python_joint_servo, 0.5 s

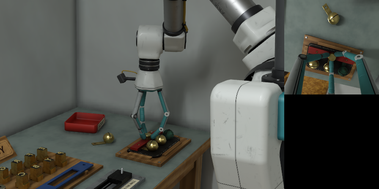R joints 141 -2 142 109 41 42 -145, 537 -398 40, 0 0 -100, -10 -99 0, 18, tips 0 -14 198, 14 8 199, -15 8 199. Torso joints 291. Base. Camera -209 690 534, 56 -79 -27, -81 -58 3
arm.servo_j([2.463, -0.031, 2.478, 1.896, 0.713, 0.740, -2.530])
arm.gripper.move(0.018)
arm.move_thumb(0.000, -0.014, 0.198)
arm.move_index(0.014, 0.008, 0.199)
arm.move_middle(-0.015, 0.008, 0.199)
torso.move(0.291)
base.move(0.000, 0.000, 0.000)

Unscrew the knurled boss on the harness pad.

arm.servo_j([2.465, -0.024, 2.480, 1.889, 0.698, 0.741, -2.567])
arm.gripper.move(0.003)
arm.move_thumb(0.000, -0.003, 0.195)
arm.move_index(-0.002, 0.001, 0.193)
arm.move_middle(0.002, 0.002, 0.193)
